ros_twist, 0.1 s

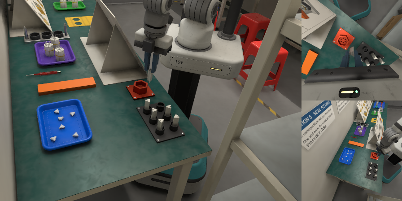R 387 -128 132, 0 0 -100, 24 97 0, 15. Camera 1114 -19 579, -77 -10 -62, -20 97 10

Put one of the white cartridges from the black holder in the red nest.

twist: {linear: {x: -0.058, y: -0.056, z: -0.002}, angular: {x: -0.07, y: 0.04, z: 0.65}}
gripper: {position: 0.011}
